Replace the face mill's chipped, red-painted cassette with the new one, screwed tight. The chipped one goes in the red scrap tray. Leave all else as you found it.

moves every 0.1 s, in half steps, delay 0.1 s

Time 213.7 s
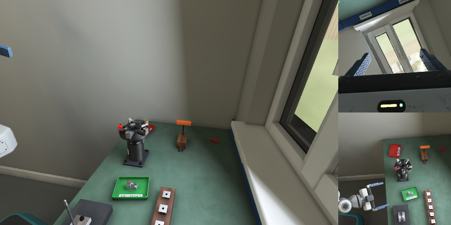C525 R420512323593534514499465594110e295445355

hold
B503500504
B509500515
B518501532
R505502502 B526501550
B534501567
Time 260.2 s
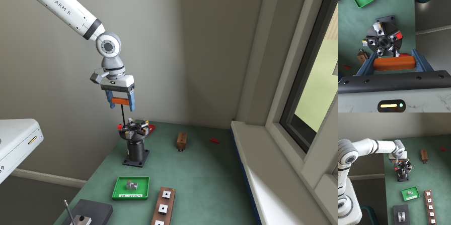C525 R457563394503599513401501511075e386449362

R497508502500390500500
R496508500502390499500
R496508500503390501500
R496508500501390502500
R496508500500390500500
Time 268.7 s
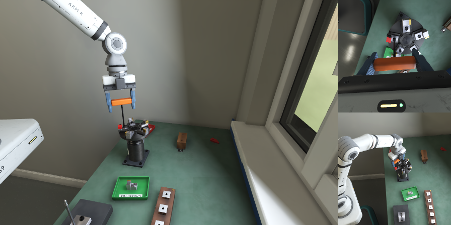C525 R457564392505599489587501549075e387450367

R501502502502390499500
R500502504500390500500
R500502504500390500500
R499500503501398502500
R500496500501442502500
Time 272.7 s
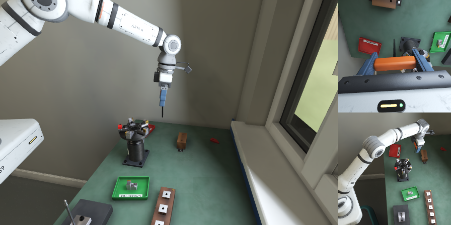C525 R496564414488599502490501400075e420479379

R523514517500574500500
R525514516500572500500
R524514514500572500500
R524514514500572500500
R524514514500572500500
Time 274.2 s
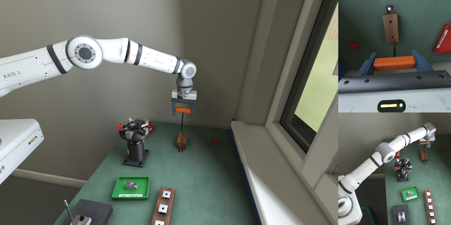C525 R522591429501599511402499519075e436515387

R504524503
hold
hold
hold
hold
hold
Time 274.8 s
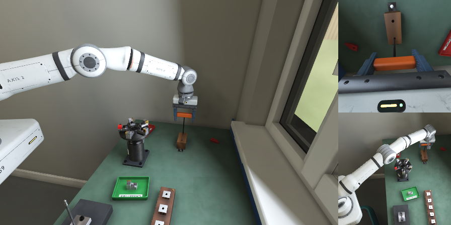C525 R522594429503599512402500519075e436517387

R500502500
R497506499
R497510499
R498508501500502500500
R500510500
R500510500
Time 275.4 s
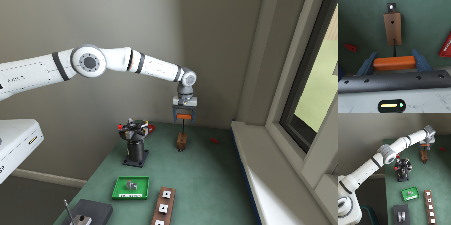C525 R522596429503599511402500520075e437517387

R500510500
R500508500
R500508500
R499510498
R499510498
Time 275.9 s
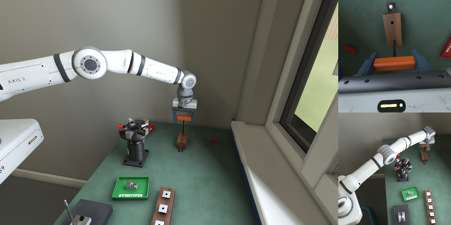C525 R522599429503599511402500520075e437519387

R500510500
R500510500
R498512501
R498510501
R500510500
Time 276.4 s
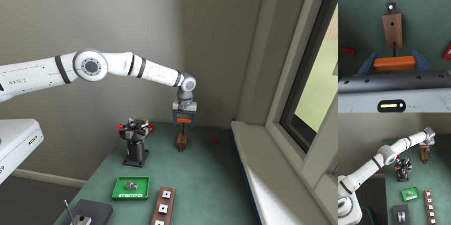C525 R522602429503599511402500520075e437520387

R500510500
R499510498
R499508498
R500508500
R500508500
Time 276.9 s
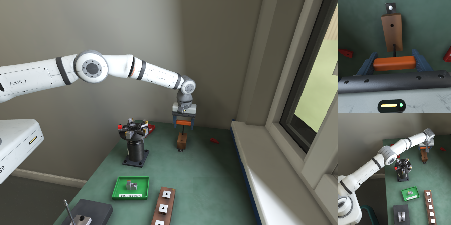C525 R522605429503599512402500520075e437522388

hold
hold
R500500500
hold
hold
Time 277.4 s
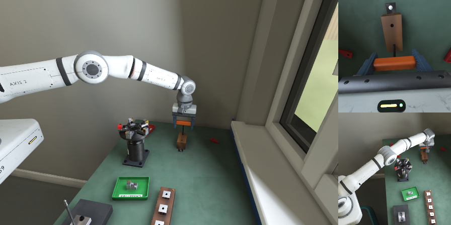C525 R522605429503599511402500520075e437522388

hold
R500500500500500500521
hold
hold
hold
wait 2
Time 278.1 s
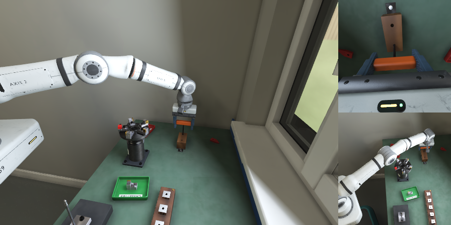C525 R522605429503599511402500520081e438523388

hold
hold
R500492500
R500476500
R500456500500500500460
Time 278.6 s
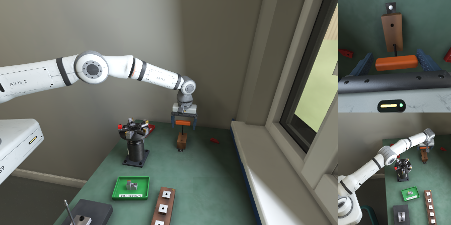C525 R522604429503599511402500520096e437522388

R497440499500500500460
R490432494500496500460
R470430483498484501460
R448436472498468501460
R433446462497448499460
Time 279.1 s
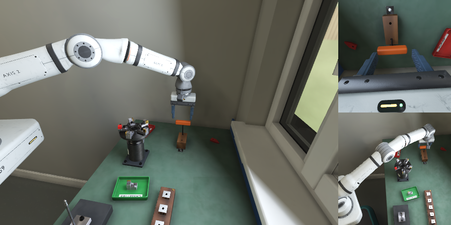C525 R518588427501599511401500512071e435509386

R428460458496434500460
R429468460494426501467
R430472461495424498500
R431474463495424498500
R430478461495424498500
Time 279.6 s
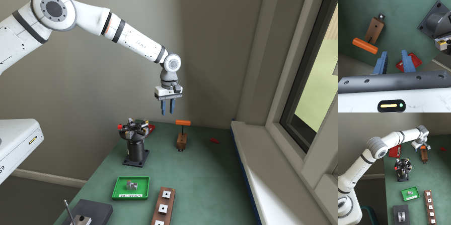C525 R497578415497600506417501445024e421480380

R432482460496424497500
R432482460496424497500
R431482459495424496500
R429486460497424495500
R426490459498426497500
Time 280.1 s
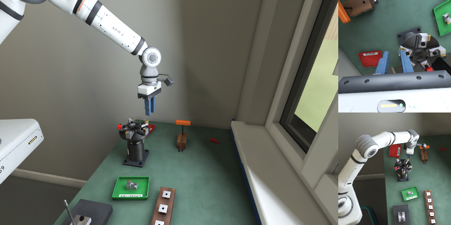C525 R481574406499600501466500406024e410467376

R422496455498432497500
R415506451499450498500
R422518455500470500500
R446530469500486500500
R471532484
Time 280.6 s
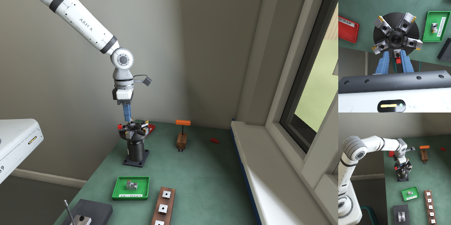C525 R460576394501600500511500401024e396455369

hold
R497504499
hold
hold
R502518499
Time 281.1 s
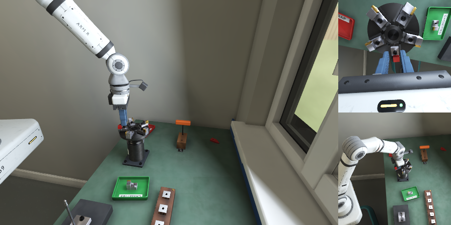C525 R458579393501600500512500401024e396455369

R501532497499500503476
R500526500
R500510500
hold
hold
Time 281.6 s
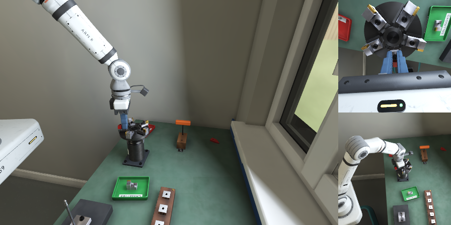C525 R458584393500600499512499401009e399457370

hold
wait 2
R500484500
R500470500
R498458501
R500454496
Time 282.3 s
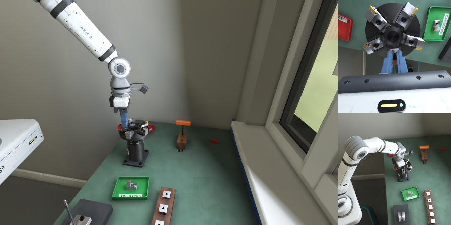C525 R458581393500600499512500401009e397456369

R510456476
R518466451
R528482424500502500500
R535498407500504500500
R537518403500506500500
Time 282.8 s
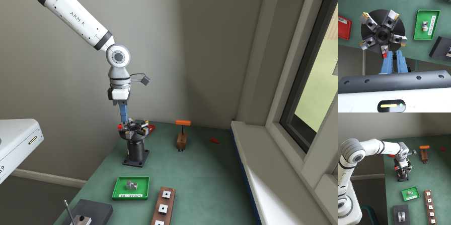C525 R462571381500600500511500401009e394453361

R535536407500506500500
R532556418499506498500
R526572428499506498500
R519586444499506498500
R515594457500504500500
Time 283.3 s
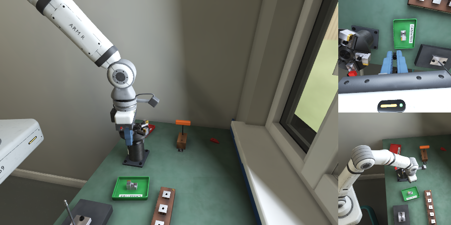C525 R470585359500600500506500400009e408460353

R509598472498502501500
R508596482
R502578492
R501556497
R499528498
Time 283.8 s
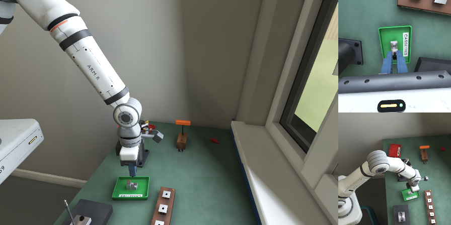C525 R472607353499600500504500400009e420472351

hold
hold
hold
hold
hold
R501504502
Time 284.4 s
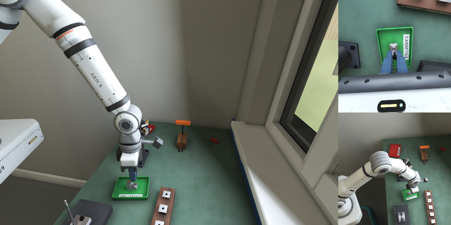C525 R472611353499600500504500400009e422474351

R501508502
R501510502
R501510502
R499510503
R501510502
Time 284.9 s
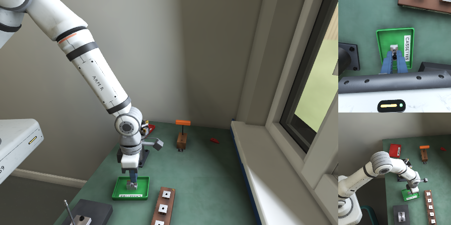C525 R472613353499600500504500400009e423475352

R501510502
R501510502
R500510500
R500510500
R500510500
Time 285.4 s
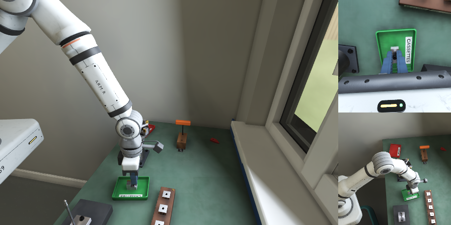C525 R473616353499600500504500400009e425477352

R500508500
R500508500
R500508500
R500510500
R498510501
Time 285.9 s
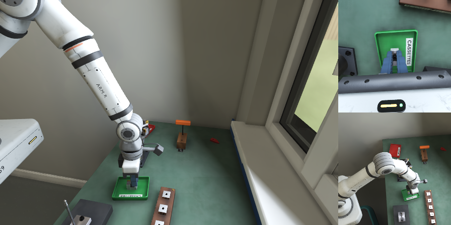C525 R473619353499600500504500400009e426479352

R498510501
R499508498
R500500500
hold
hold
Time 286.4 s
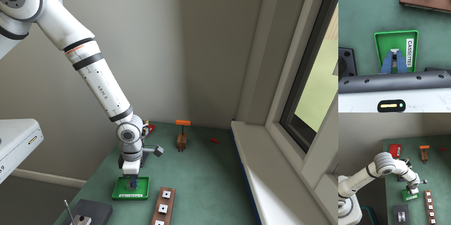C525 R473620354499600500504500400009e427480352

hold
hold
hold
R499500498500500500513
hold
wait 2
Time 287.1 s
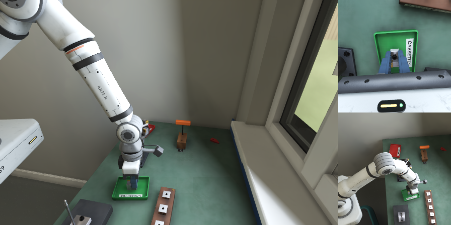C525 R473620353499600500504500400019e427480352

R500490500500500500512
R500468500
R499442503501502497500
R498416505502504492500
R498408508507510484500
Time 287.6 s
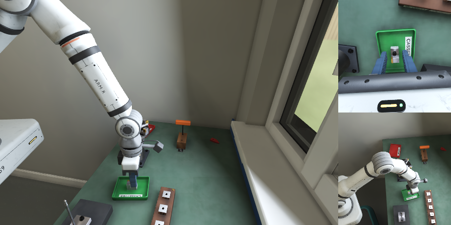C525 R473613354500600500504500400034e424475352

R494416515514526480500
R493426520519538478500
R491432526518538471500
R486432528511524466500
R477434536498500464500
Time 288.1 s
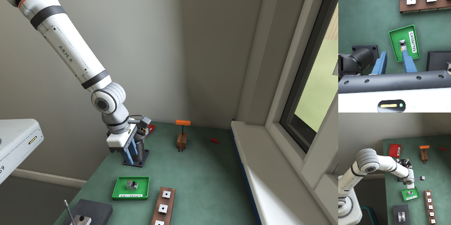C525 R471590359524596510479515403034e401456351

R470438544488480463500
R464446555481470462500
R457454563479468463500
R451464571480470465500
R447476578486478471500
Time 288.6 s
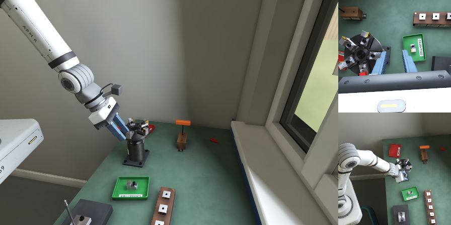C525 R463577371551585507500507400034e384447357

R447492581494492481500
R454506574500500491500
R470518556500498500500
R486520536499494503500
R495512516
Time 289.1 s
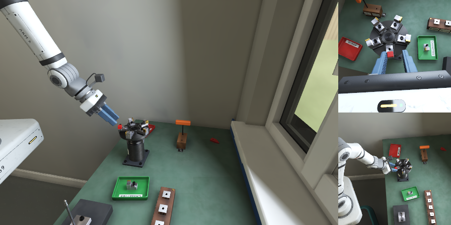C525 R450576391563577506511499401034e379447367

hold
hold
hold
R511514503
R521528504
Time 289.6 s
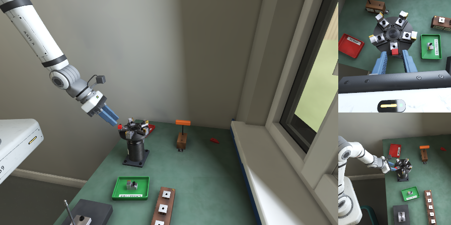C525 R450577392563578507512499401034e379447368

R525532504
R522526502
R512514500
hold
hold
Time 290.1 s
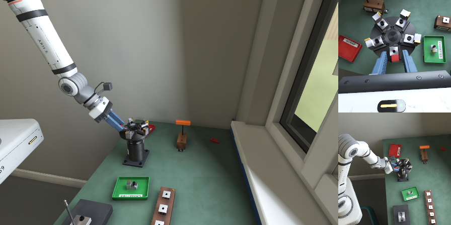C525 R455583393562578507512499401034e388451372

R498500501500500500466
R500500500
hold
hold
R500500500
hold
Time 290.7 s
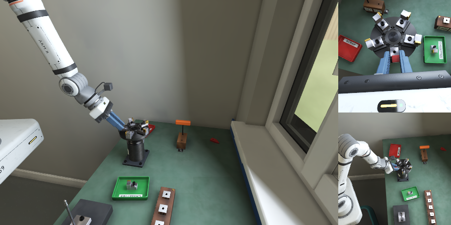C525 R455583393562578507512500401020e388452372

hold
hold
R500486500
R496472500
R470470503500494500500
R445480513499488503500
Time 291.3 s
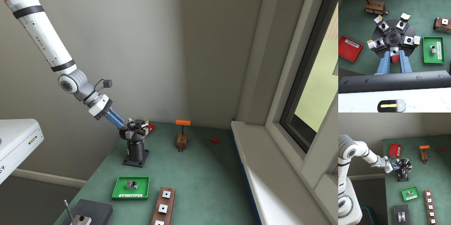C525 R454580393562578508513500401020e385450370

R448498543499484503500
R468518573497480504500
R496538590497478504500
R516544594499480503500
R529548592500484500500
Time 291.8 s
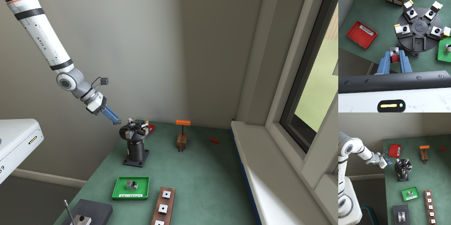C525 R446584409558580516529498404020e382450376

R535550590500484500500
R540552588502486499500
R544552583503488498500
R546554582503490498500
R545556580503490496500
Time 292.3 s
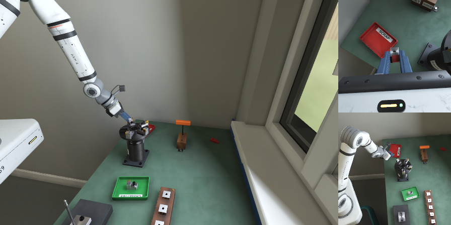C525 R457598432556579524541499409020e395464392

R545558576503492496500
R545558567503494498500
R534552548
R520542528
R509522511
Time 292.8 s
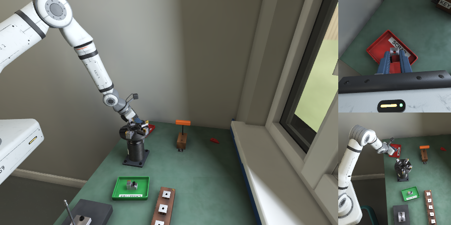C525 R467613449556578528545499411020e405481405

hold
hold
hold
R501510506
R502522512
R501526511
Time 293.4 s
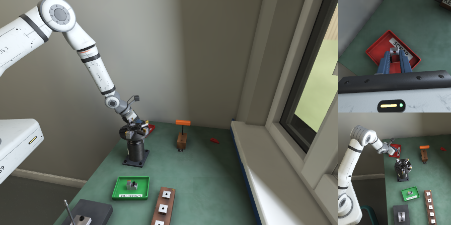C525 R468615450556578528545500411020e407485407

R500520504500500500516
R500510500
R500504500
hold
hold
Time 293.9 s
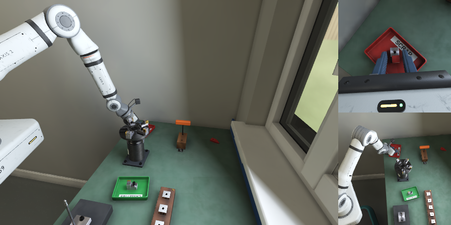C525 R468620452556578528545499411036e408489409

hold
R490472494
R485442490501500497500
R488414486504500495500
R497402479506502494500
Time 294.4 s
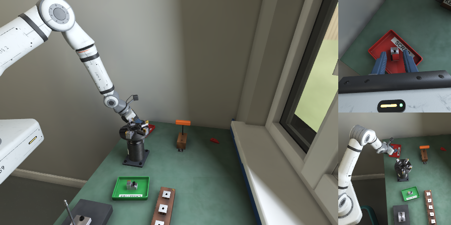C525 R466612450557577529546499411036e405484407

R503398464506506494500
R502402451506508494500
R501410437506510494500
R503418425504512495500
R505426415503512496500
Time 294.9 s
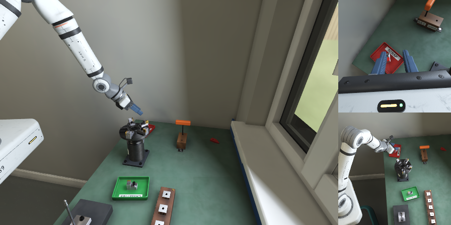C525 R466584436563572529539503408036e394461389

R503434408503514496500
R503442404502516495500
R505450399502516495500
R505460394501516493500
R505468391499516489500
